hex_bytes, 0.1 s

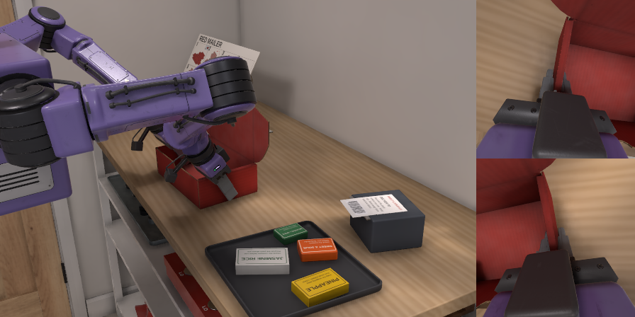R -43 572 1158, 42 87 25, 51 1 -86, 14. L -166 565 1364, 42 87 26, 52 1 -85, 13. Base. Camera 596, -1 39 92, 100 3 0

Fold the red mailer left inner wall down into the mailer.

800800800800800800E4B7F57F981B800800800EEA800800800
